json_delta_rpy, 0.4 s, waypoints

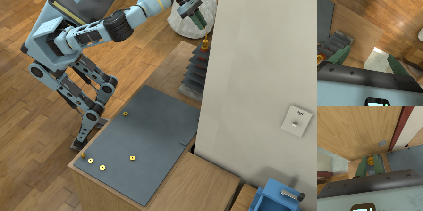R 671 -57 1142, 70 -22 -68, -31 -95 0, 20. L 566 162 1130, 0 0 -100, 0 100 0, 110. Base. Camera 854 -1401 2143, -17 64 -75, 96 29 2

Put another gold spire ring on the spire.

{"right": {"position": {"x": 18.3, "y": -5.4, "z": -4.0}, "rotation": {"roll": 0.0, "pitch": 0.0, "yaw": -0.1}, "grip": 0.11}, "left": {"position": {"x": 0.0, "y": 0.1, "z": 0.0}}}
